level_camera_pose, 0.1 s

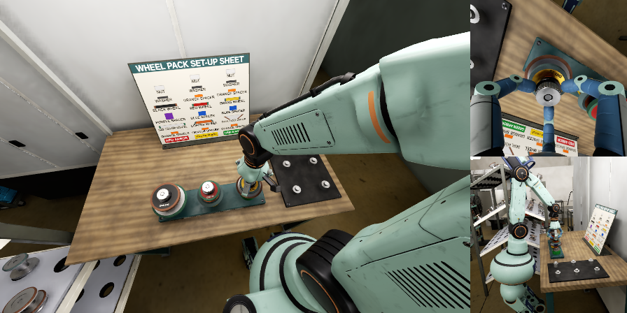R 53 521 222, -1 100 1, -99 0 -16, 43, tips 0 -30 132, 26 15 133, -25 15 132. Base. Head -10 58. Camera 1517, 0 85 53, 100 0 0
R513630306499600501401500484043t500500500i500500500m500500500 B500500500 E500500

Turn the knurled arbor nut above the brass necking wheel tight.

R513630306499600501419500441043i499499500 E499500
